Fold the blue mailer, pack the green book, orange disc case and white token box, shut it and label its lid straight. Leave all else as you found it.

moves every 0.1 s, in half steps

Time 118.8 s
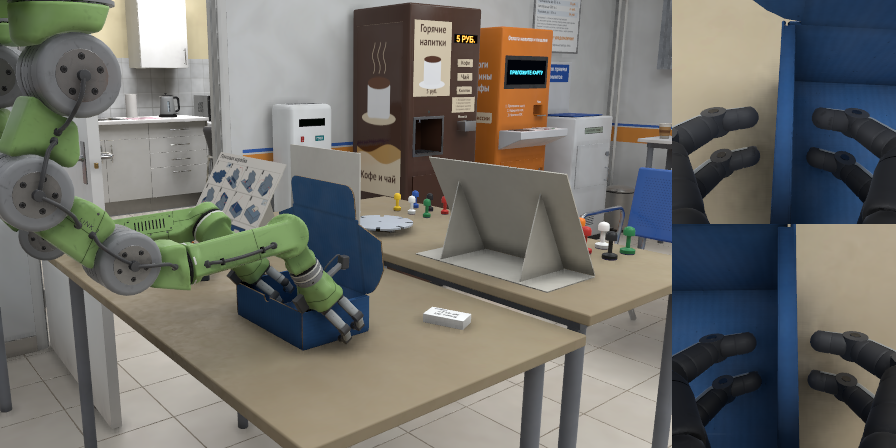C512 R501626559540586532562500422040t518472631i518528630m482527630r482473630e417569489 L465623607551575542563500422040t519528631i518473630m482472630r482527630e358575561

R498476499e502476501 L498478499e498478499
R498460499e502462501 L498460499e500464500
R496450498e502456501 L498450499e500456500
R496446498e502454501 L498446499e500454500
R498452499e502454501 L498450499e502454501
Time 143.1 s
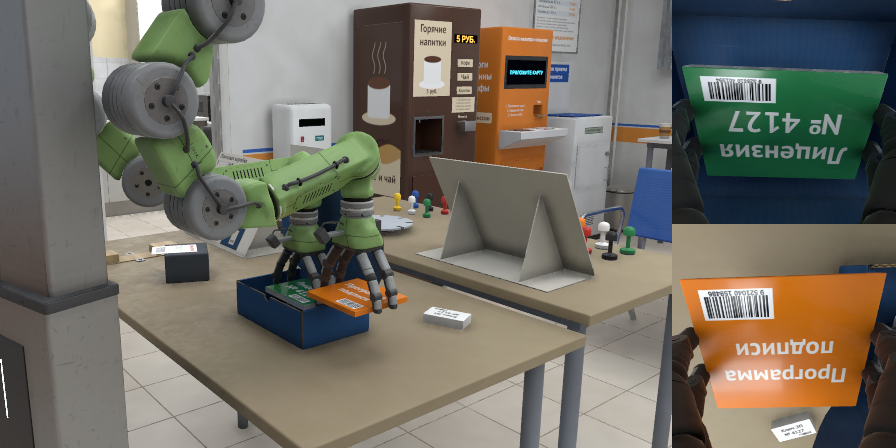C512 R509599538500600500439500579126t518423645i518578644m482578644r482423645e450547488 L482615583499600500439499579126t518580643i518420643m482419643r482580643e408549561

L496560498
Rt500512504i500486505 L496538500
L496526500t500490504i500517506m500509504r500489504
Lt500497501i500506502m500503501r500496501
L498502499t500501500i500499500m500499500r500501500
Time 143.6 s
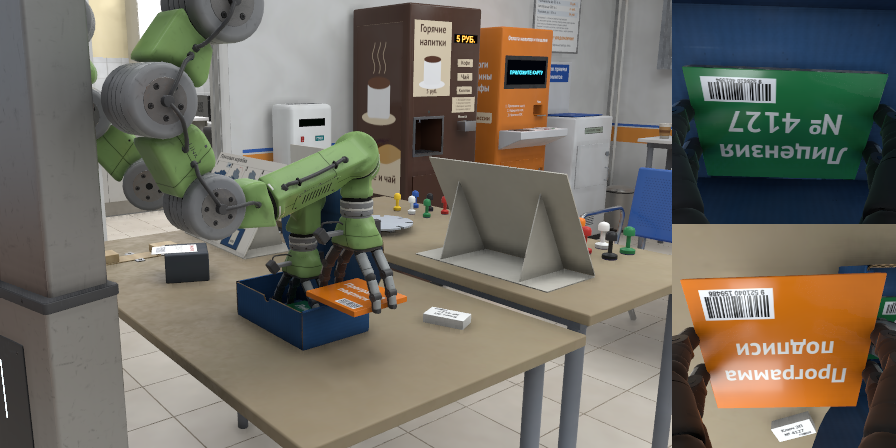C512 R508599537500600500439500579126t518424645i518578644m482578644r482424645e450547488 L482626583500600500439500579126t518580643i518420643m482419642r482580643e408550561

Lt500501499i500499499m500499499r500501499
Lt500502499i500498499m500498499r500502499
Lt500502498i500498498m500498498r500502498
Lt500506496i500494496m500495496r500506496
Lt500506495i500494495m500495496r500506496
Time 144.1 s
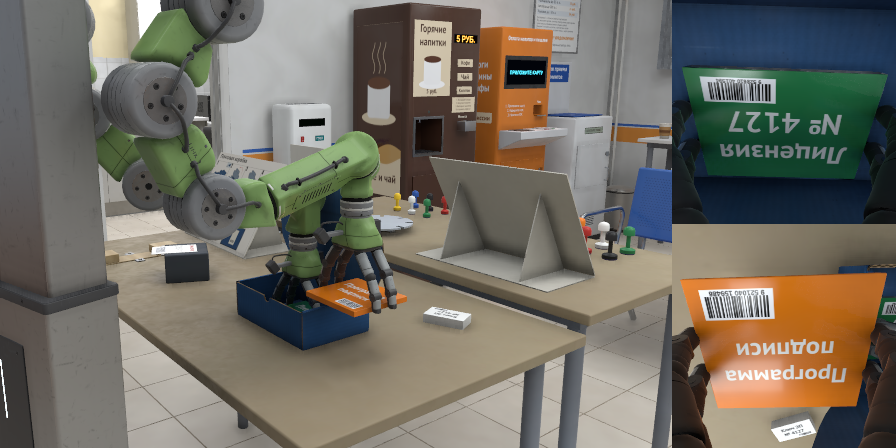C512 R508599537500600500439500579126t518424645i518578644m482578644r482424645e450547488 L482626583500600500439500579126t518584640i518416640m482416640r482584640e408551561

Lt500505497
hold
L498490499
L495450498m500499500
L493408495
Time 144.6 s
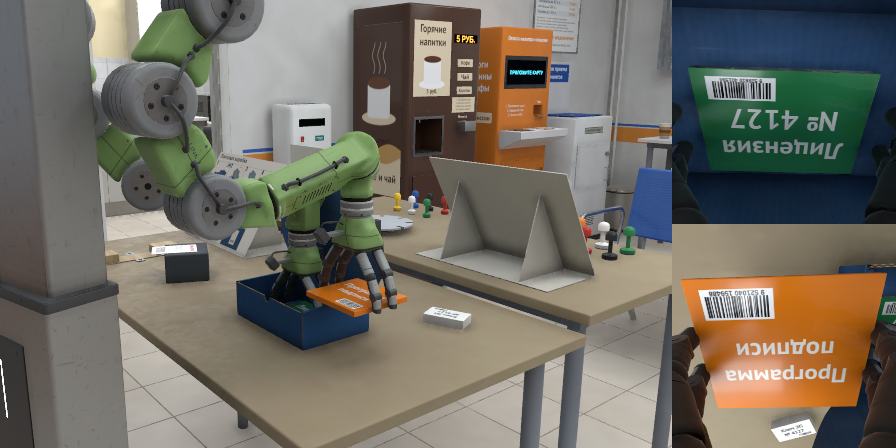C512 R509599537500600500439500579126t518424645i518578644m482578644r482424645e450547488 L481621582500600500439500579126t518589637i518411637m482411637r482588638e407550561

L490390493r500501500
L485394495t500496502i500501501m500503502r500498501
L470430509499502502500t500491506i500506505m500509506r500492505
L452470525t500488508i500510507m500513508r500488508
L430490541t500490507i500511508m500513508r500490507
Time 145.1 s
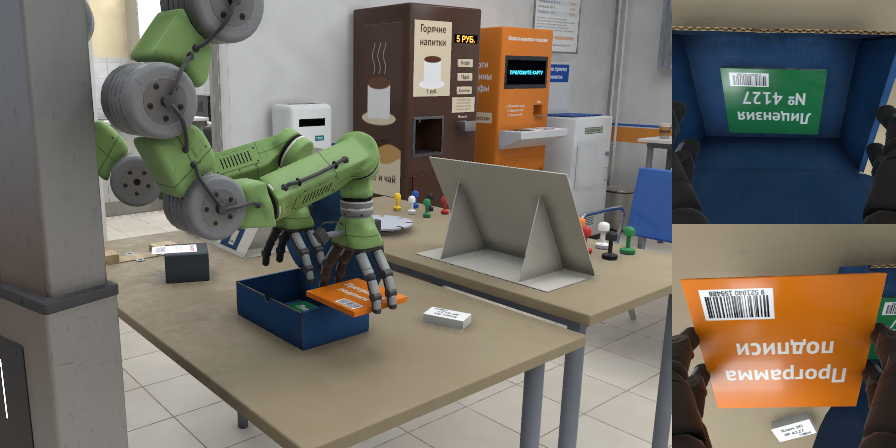C512 R508599537500600500439500579126t518424645i518578644m482578644r482424645e450547488 L476601583501600500439500579126t518583641i518414639m482416640r482584640e402549560

L415490550499502502500t500491504i500512506m500512505r500490505
L407490553t500492502i500512504m500512502r500488503
L406490555t500493501i500513502m500511501r500488502
L407490553502502501500t500496500i500511501m500511500r500489501
L409490554t500496500i500512500m500511500r500489500
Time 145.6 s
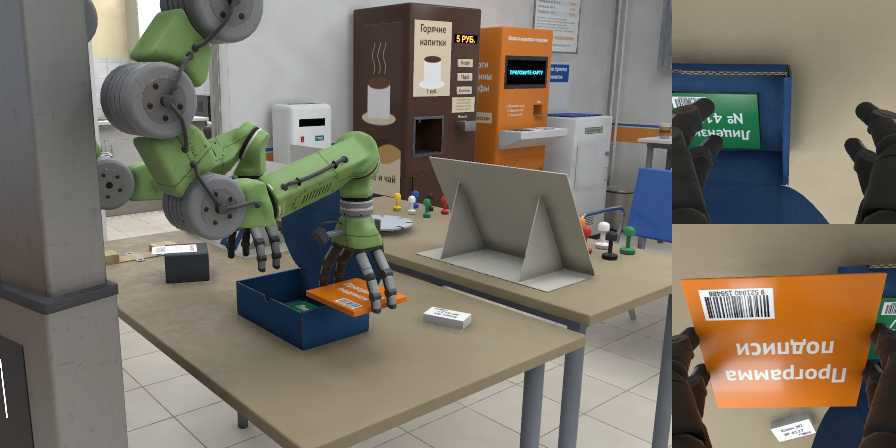C512 R508599538500600500439500579126t518424645i518578644m482578644r482424645e450547488 L453598597501600500440501580120t518569647i518433647m482435647r482567647e386550558

L409490554t500494500i500511500m500511500r500489500
L412490551501502503500t500490500i500511500m500511500r500490500
L427492542t500491500i500511500m500511500r500489500
L447494531t500491500i500511500m500511500r500489500
L471496516t500492500i500511500m500511500r500489500
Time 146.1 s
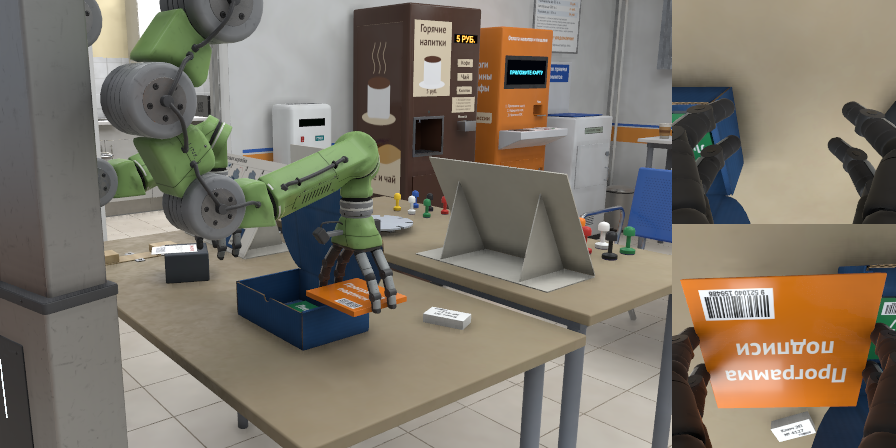C512 R508599538500600500439500579126t518424645i518578644m482578644r482424645e450547488 L430595611501600500441501581089t518556647i518451647m482453647r482549647e379549556

Lt500491500i500512500m500512500r500489500
L498498499t500491500i500512500m500512500r500489500
Lt500491500i500512500m500510500r500488500
Lt500491500i500505500m500505500r500495500
Lt500491500i500505500m500503500r500494500
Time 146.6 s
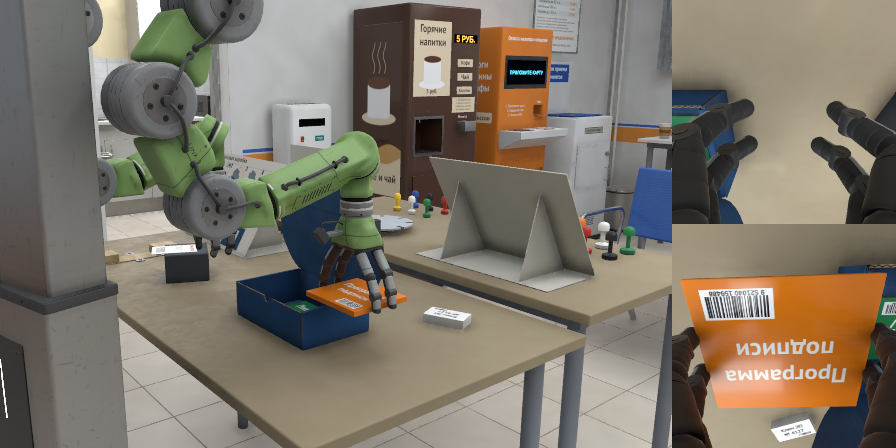C512 R508599538501600500439500579126t518424645i518578644m482578644r482424645e450547488 L429595612500600500441500581059t518542647i518467647m482468647r482533647e379549555

Lt500489500
Lt500498499i500505499m500505499r500494499
Lt500495499i500511498m500510498r500489498
R490498513 Lt500496500i500500499m500500499r500500499
R476498535 Lt500494499i500504499m500504499r500497499
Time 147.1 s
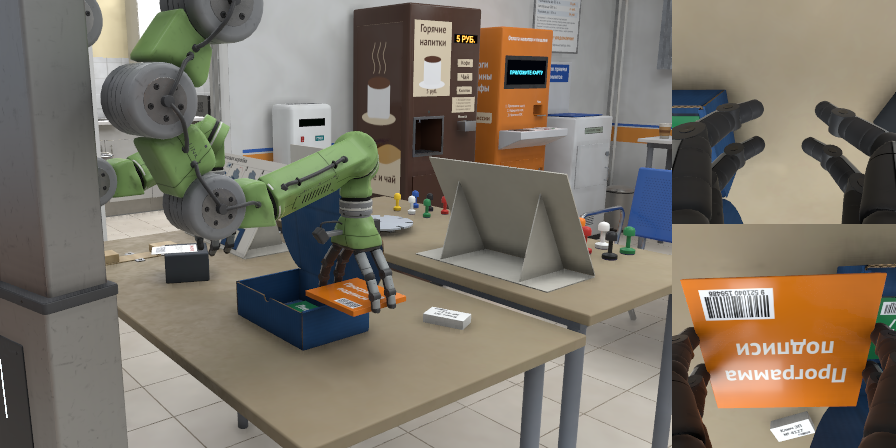C512 R508599539501600500439500579126t518424645i518578644m482578644r482424645e450547488 L429595612500600500441500581041t518532646i518475646m482475646r482525646e379549555

R462498558 Lt500498500i500495501m500495501r500505501
R450498574 Lr500504501
R443498584
R444498589
R444500587
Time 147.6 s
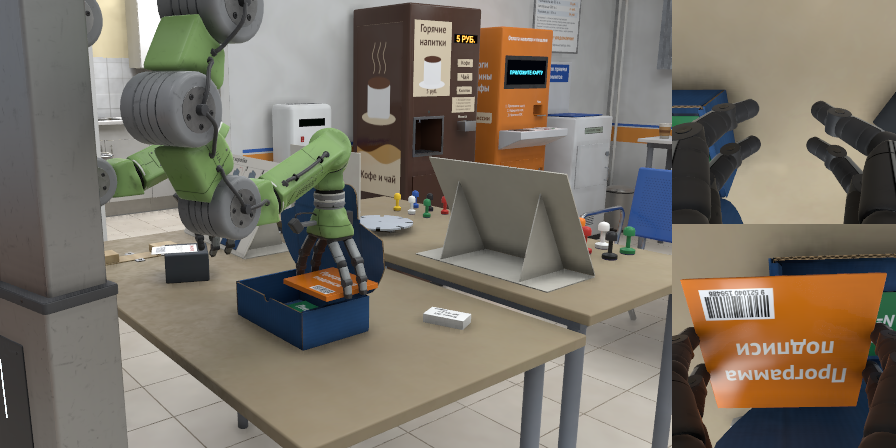C512 R495599559501600499439501579126t518424645i518578644m482578644r482424645e456549494 L429595612500600500441500581043t518530646i518471647m482471647r482530647e379549555

R443500586503500503500
R446510583
R453528578502500501500
R466556557i500486505m500482506r500519506
R483582530
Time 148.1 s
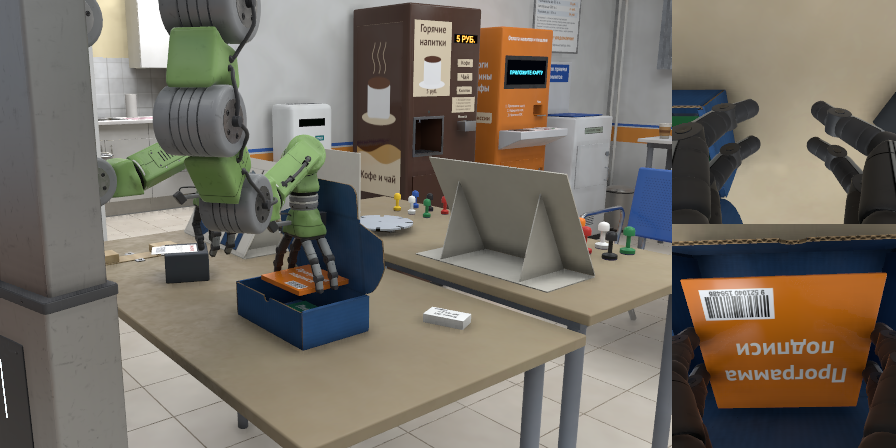C512 R482604579500600499439501579126t518424645i518578644m482578644r482424645e459551507 L429595612500600500441500581044t518530646i518471647m482470647r482530647e379549555

R493584510
R500568500
R502546496
R499530497i500487504r500518505
R499516497t500505502i500494502m500492503r500508503
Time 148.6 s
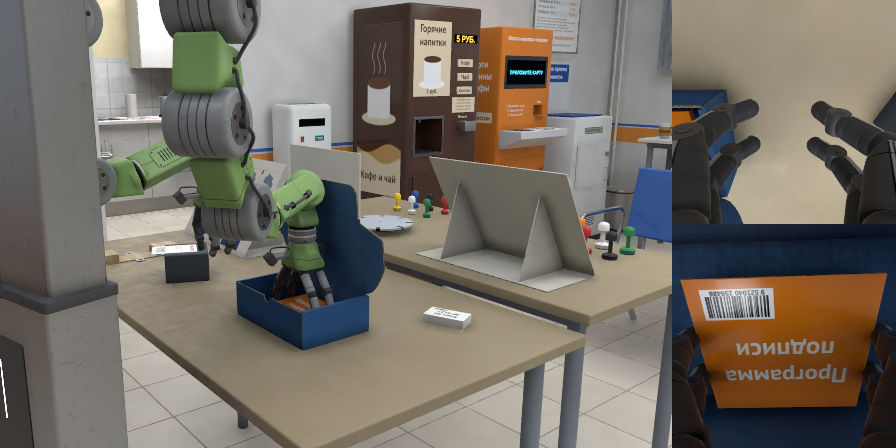C512 R481622582500600500439500579126t518424645i518578644m482578644r482424645e459554508 L429595612500600500441500581044t518530646i518471647m482470647r482530647e379549555

Rt500499500i500500501m500501500r500499500
R501500498t500499499i500501499m500501499
Rt500499499i500501499m500501499r500499499
Rt500498499i500502499m500502499r500499499
Rt500497498i500503498m500503498r500497498
Rt500492495i500506496m500507495r500493495
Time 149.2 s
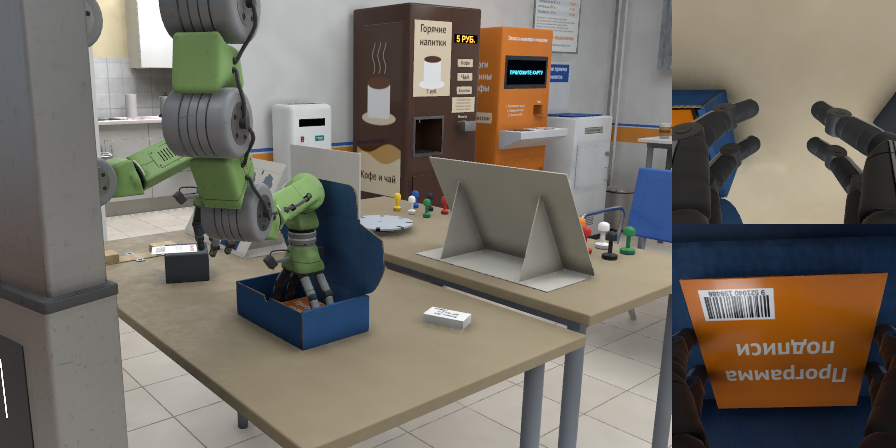C512 R481623582500600500439500579126t518420643i518582642m482581642r482421643e459554508 L429595612500600500441500581044t518530646i518471647m482470647r482530647e379549555

Rt500494496i500504497m500506496r500494496
Rm500503498r500495497
hold
R498472499
R495430496
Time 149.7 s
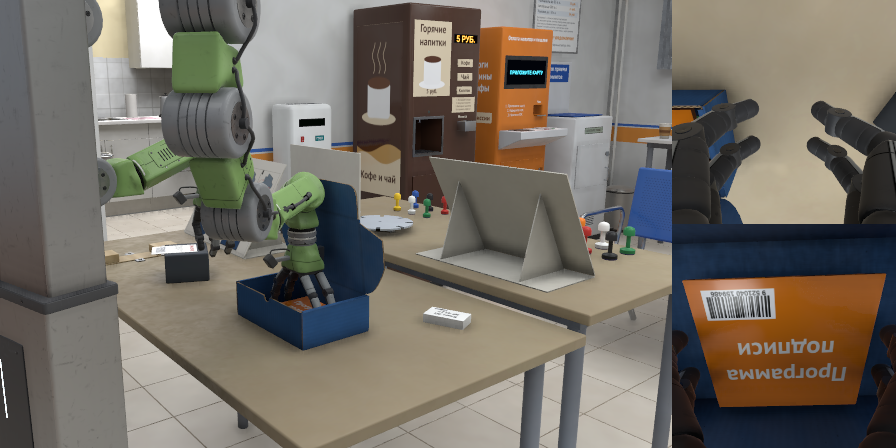C512 R481621582500600500439500579126t518414639i518586639m482586639r482414639e459554508 L429595612500600500441500581044t518530646i518471647m482470647r482530647e379549555

R493404495
R492400492m500501499r500501500
R507424479t500505504i500494504m500496503r500506504
R527464457t500511507i500489507m500490507r500511507
R549488434t500511507i500489507r500511507
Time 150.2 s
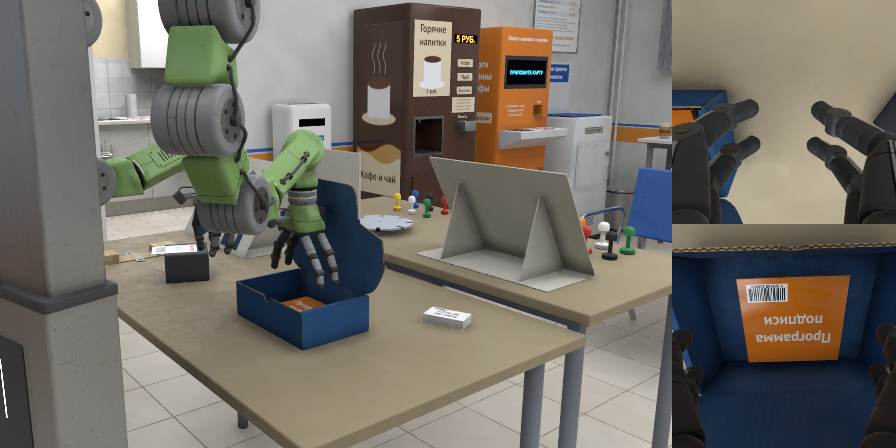C512 R483601577500600501439499579126t518419643i518581642m482583641r482419642e459550504 L429595612500600500441500581044t518530646i518471647m482470647r482530647e379549555

R565494415t500510504i500488504m500489506r500512504
R575494404t500508502i500487502m500487503r500513502
R576492402t500506500i500489500m500488501r500512500e483486460 Le500502500
R576494402498498499500t500504500i500496500m500489500r500504500
R577496405498494499500t500504500i500497500m500496500r500503500
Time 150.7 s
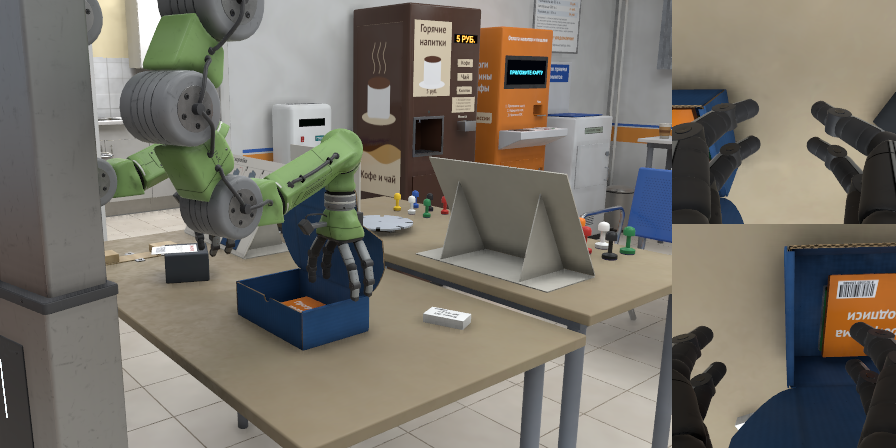C512 R501599555499600501439499579117t518432647i518564647m482566647r482436647e455548493 L429595612500600500441500581044t518530646i518471647m482470647r482530647e379549555

R578498405498490499500t500502500i500498500m500497500r500501500
R580498406499488497500t500502500m500499500
R590500419497488497500t500503500
R601500439496488498500i500495501m500495501r500505501
R608500477498486499500t500507501i500488502m500488502r500512502
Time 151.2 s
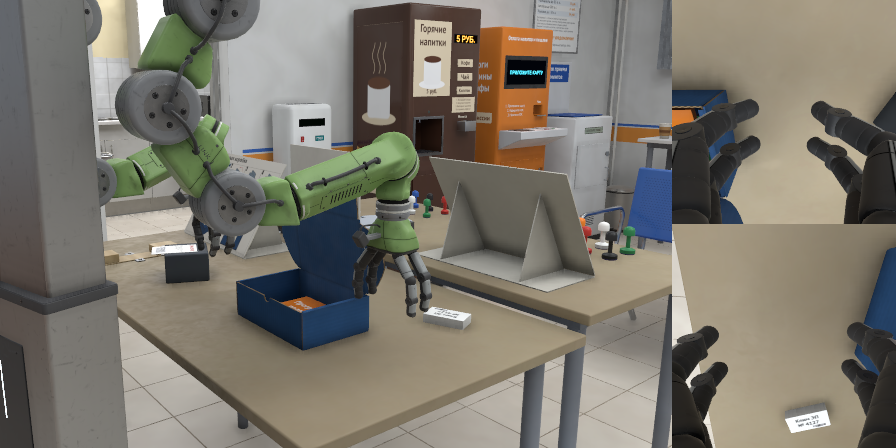C512 R527599530499600501430499572108t518437647i518561647m482561647r482438647e459547495 L429595612500600500441500581044t518530646i518471647m482470647r482530647e379549555

R611500520498486499500t500501500i500498500m500498500r500502500
R608500554499488497500i500504499m500504499r500496499
R600498572499488497500t500498499
R584500587499486497500
R565502601502486496500
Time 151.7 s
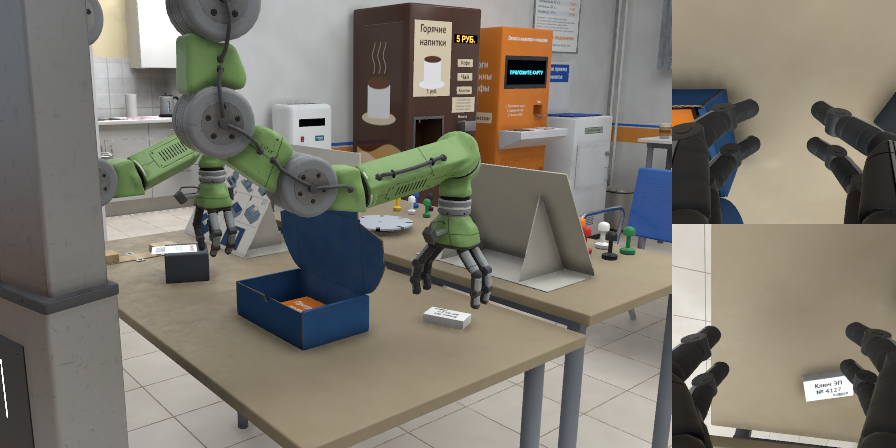C512 R554599544499600499422499563107t518438647i518561647m482561647r482439647e487541509 L430595612500600500441500581044t518530646i518471647m482470647r482530647e379549555

R531506609502488496500
R495510616501488498500
R475512603501486498500
R472508579503486497500
R478504549503490499500
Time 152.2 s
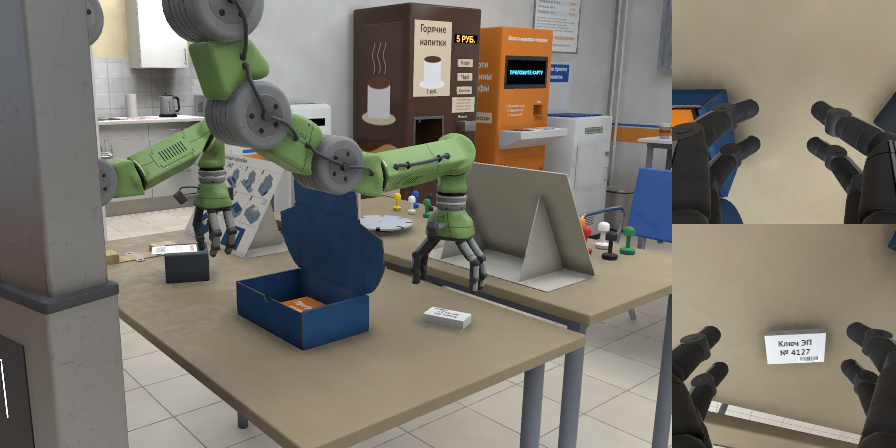C512 R555602571500600499415500553107t518438647i518561647m482561647r482438647e495536523 L429595612500600500441500581044t518530646i518471647m482470647r482530647e379549555

hold
hold
R500502500
R503514508
R506530516
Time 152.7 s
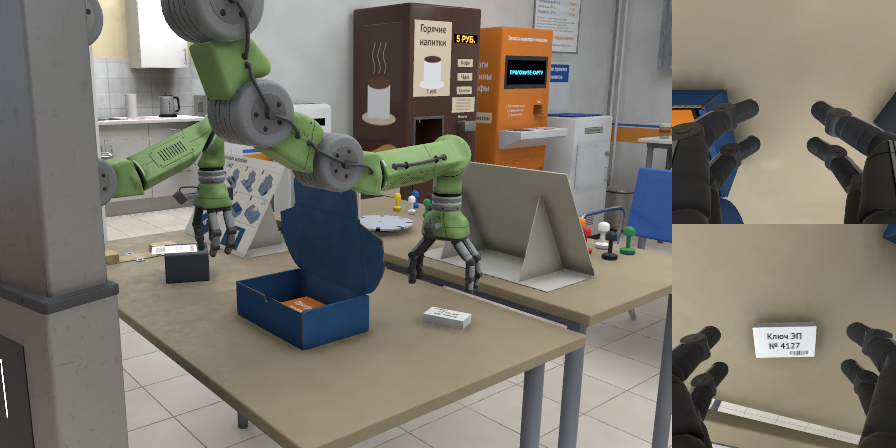C512 R554604574499600500414500551107t518438647i518561647m482561647r482438647e495536525 L429595612500600500441500581044t518530646i518471647m482470647r482530647e379549555

R512546523
R515556526
R515562522
R509562515
R501552507
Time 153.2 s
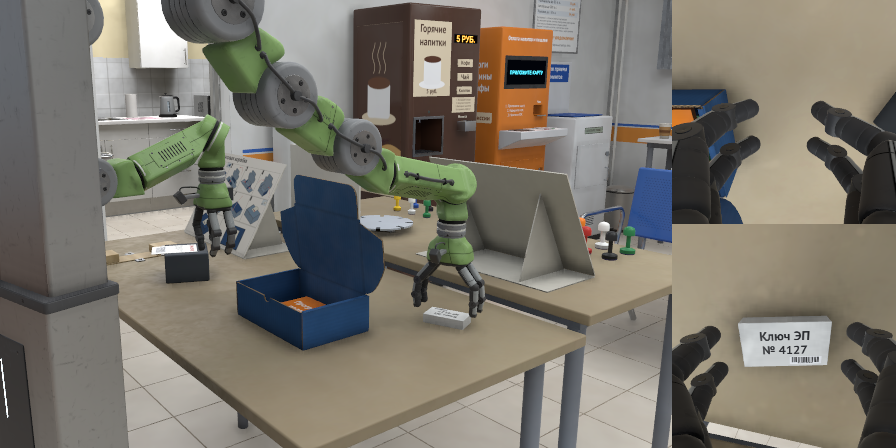C512 R558620580499600499414499551107t518438647i518561647m482561647r482438647e504529534 L429595612500600500441500581044t518530646i518471647m482470647r482530647e379549555

R499536502e520478520
R498518499e511490509 Le502492501
Re503496503
hold
hold
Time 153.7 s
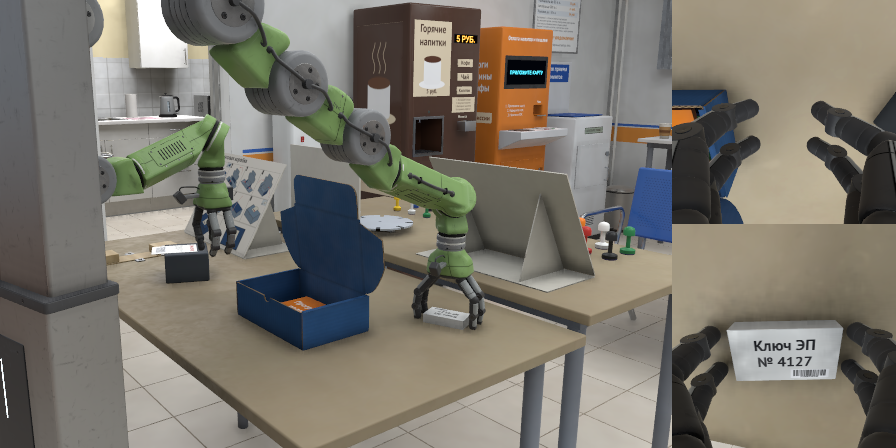C512 R558625581499600500414500551107t518438647i518561647m482561647r482438647e507526536 L429595612500600500441500581044t518530646i518471647m482470647r482530647e379548555

hold
hold
hold
R495496498
hold
hold
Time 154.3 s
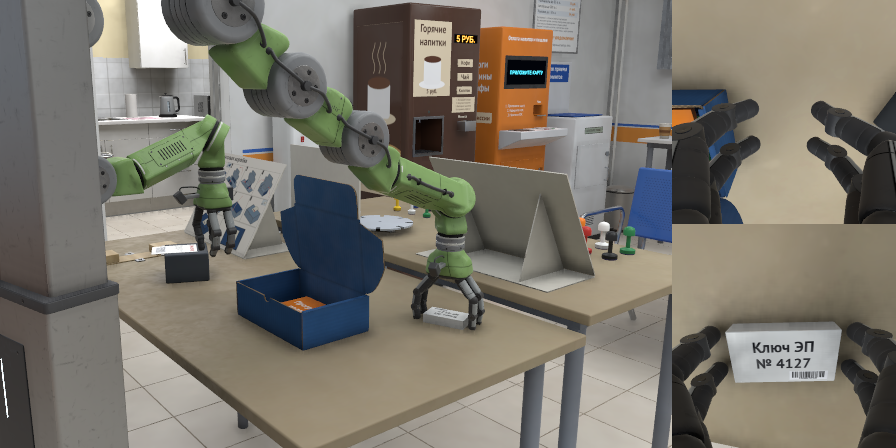C512 R558625580499600500414500551107t518438647i518561647m482561647r482438647e506527536 L429595612500600500441500581044t518530646i518471647m482470647r482530647e379548555

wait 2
Rt500507500i500495500m500495500r500505500
hold
Ri500495500m500495500r500505500
Ri500495500m500495500r500505500
Ri500495500m500495500r500505500
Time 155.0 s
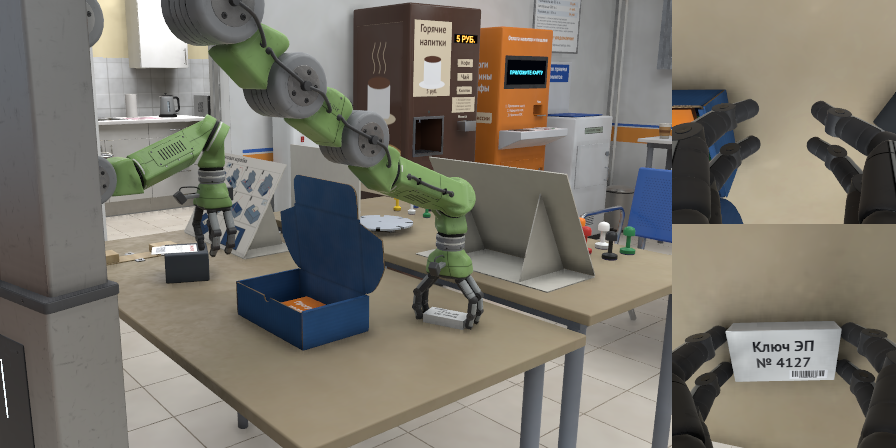C512 R558625581499600500414500551095t518445647i518556647m482556646r482444647e506527536 L429595612500600500441500581044t518530646i518471647m482470647r482530647e379548555

Rt500501500i500495500m500495500r500505500
Rt500502500i500495500m500495500r500505500
Rt500503500i500495500m500494500r500505500
Rt500503500i500499500m500499500r500501500
Rt500504500
Rt500502500i500494500m500494500r500506500
Rt500505500i500487500m500487500r500512500
Rt500509500i500482500m500482500r500517500
Ri500485500m500484500
Rm500486500
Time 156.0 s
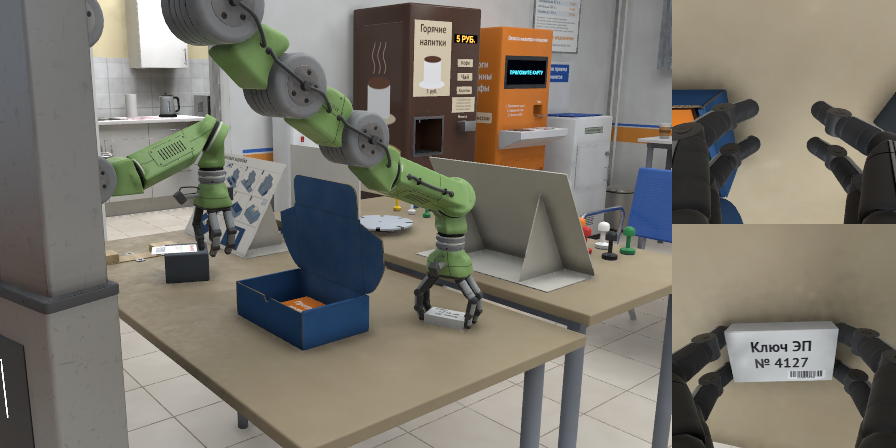C512 R558625581499600500414500551084t518448646i518548647m482549646r482449646e506527536 L429595612500600500441500581044t518530646i518471647m482470647r482530647e379548555

hold
hold
R499466497
R501436492
R503418469500504500500
R505410443500510500500
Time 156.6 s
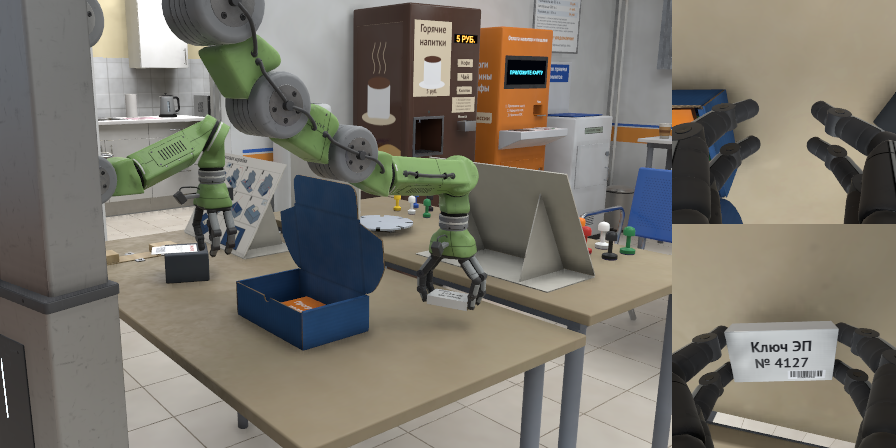C512 R559614578500600500415500552084t518448646i518548647m482549646r482449646e501533530 L429595612500600500441500581044t518530646i518471647m482470647r482530647e379548555

R506426417500516500500
R505448398500520500500
R494464388497520501500
R479474388497520501500
R452484396499520502500e440520439 Le502502501
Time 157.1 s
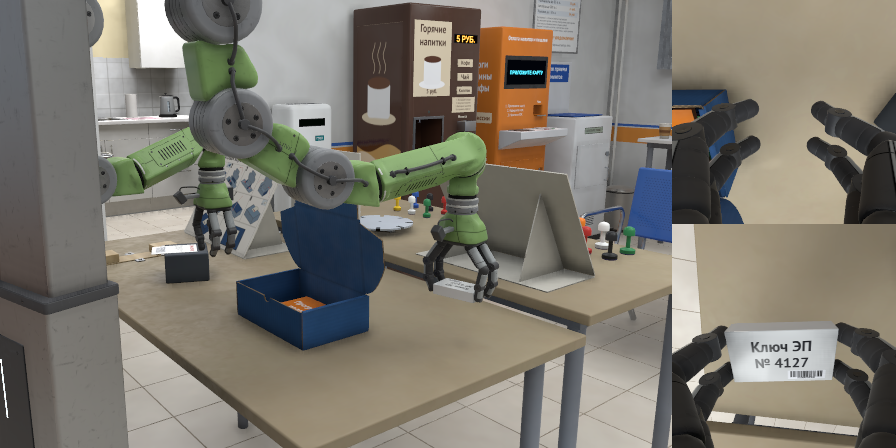C512 R557600549500600501426500567084t518449646i518548647m482549646r482449646e491540513 L429595612500600500441500581044t518530646i518471647m482470647r482530647e379548555

R430490406499520502500
R414494417497522501500
R404498425497520501500
R397498442497514501500
R392500464497508501500
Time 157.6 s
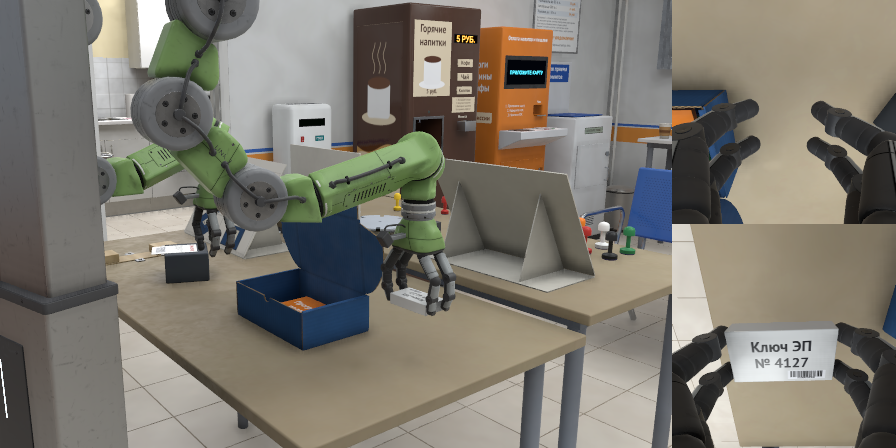C512 R533598530501600501438500578084t518449646i518548647m482549646r482449646e466546497 L429595612500600500441500581044t518530646i518471647m482470647r482530647e379548555

R392500503499504502500
R399500541
R409500569
R417502584
R421502590
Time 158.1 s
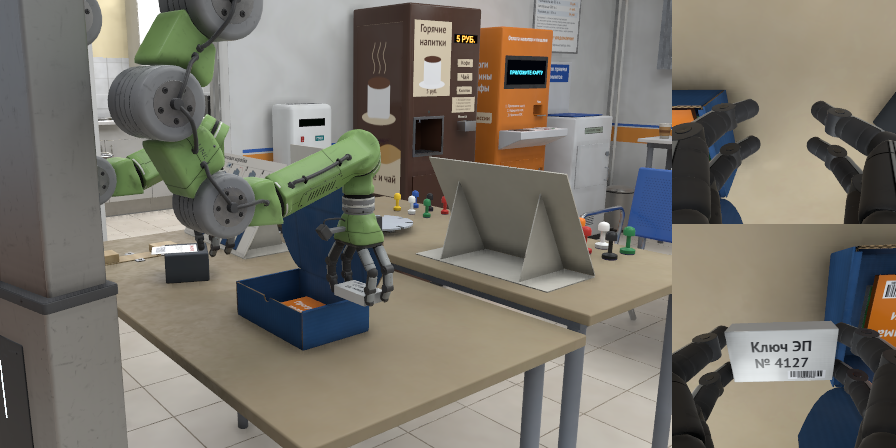C512 R510598542501600500439501579084t518449646i518548647m482549646r482449646e453547491 L429595612500600500441500581044t518530646i518471647m482470647r482530647e379548555

R421500590
R421502590
R423502591
R425506592
R428514591
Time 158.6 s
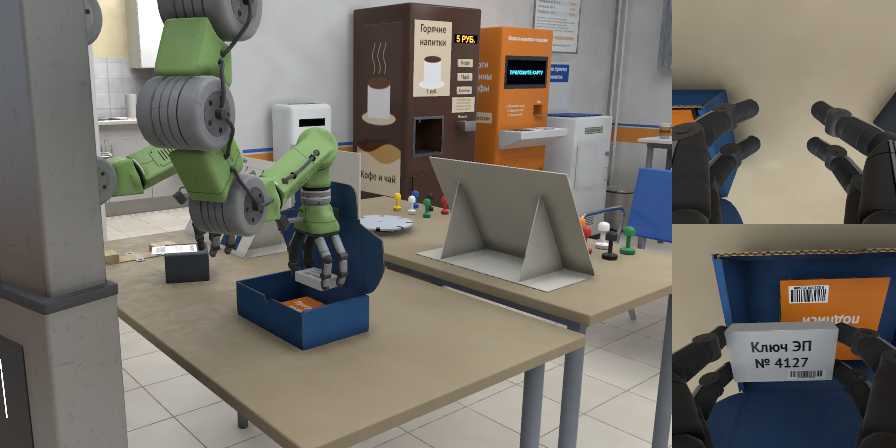C512 R487600570501600500439501579084t518449646i518548647m482549646r482449646e458549498 L429595612500600500441500581044t518530646i518471647m482470647r482530647e379548555

R443544575
R460570557
R480574531
R493562510
R498542499
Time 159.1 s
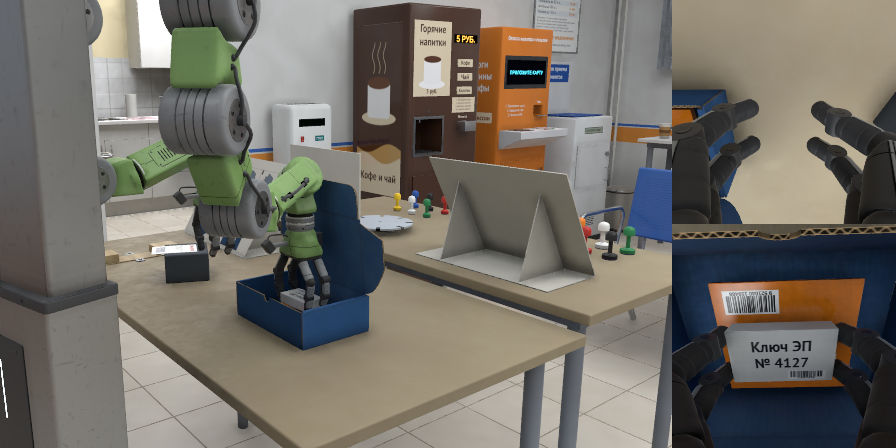C512 R480615581500600499439501579084t518449646i518548647m482549646r482449646e459552507 L429595612500600500441500581044t518530646i518471647m482470647r482530647e379548555

R497526497t500507500i500490500m500490500r500512500
R499512497t500502500i500497500m500496500r500504500
Rt500499500i500501500m500501500r500499500
Rt500499500i500501500m500501500r500499500
Rt500498500i500501500m500502500r500498500
Rt500498500i500502500m500502500r500498500
